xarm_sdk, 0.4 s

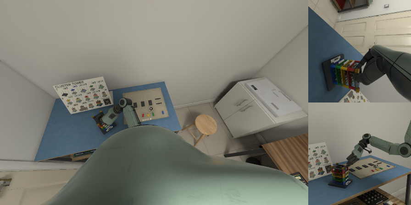R 499 300 156, 43 59 -69, -81 59 0, 11, tips 19 35 148, 21 78 150, 8 52 89, -14 48 80. Base. Camera 96 -14 941, 52 -11 -85, -20 -98 0
arm.set_servo_cartesian([498.9, 300.3, 155.9, -179.9, 46.4, -126.0])
arm.set_gripper_position(83)
arm.move_thumb(19.4, 34.6, 148.4)
arm.move_index(20.6, 77.5, 150.4)
arm.move_middle(8.2, 52.3, 89.3)
arm.move_ring(-13.5, 48.2, 79.8)
base.move(0.0, 0.0, 0.0)

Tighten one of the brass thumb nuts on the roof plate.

arm.set_servo_cartesian([499.5, 300.7, 155.3, -179.9, 46.4, -126.1])
arm.set_gripper_position(29)
arm.move_thumb(19.6, 36.1, 148.4)
arm.move_index(22.1, 67.7, 150.6)
arm.move_middle(8.1, 52.7, 89.0)
arm.move_ring(-13.5, 48.2, 79.9)
